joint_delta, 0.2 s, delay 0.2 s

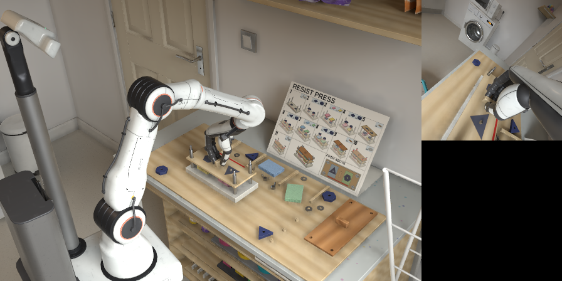R joints -6 20 104 21 77 -136, 540 187 103, 1 2 -100, -15 99 2, 8, tips 21 52 176, 34 81 178, 8 81 178, -15 61 79, -31 59 72. Torso joints 495. Base. Camera -289 -1033 1185, 45 69 -56, 82 -58 -5

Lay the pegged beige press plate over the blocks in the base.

R500504501504495498492t503530488i497485495m499483492r500500500l501500500 B500500500
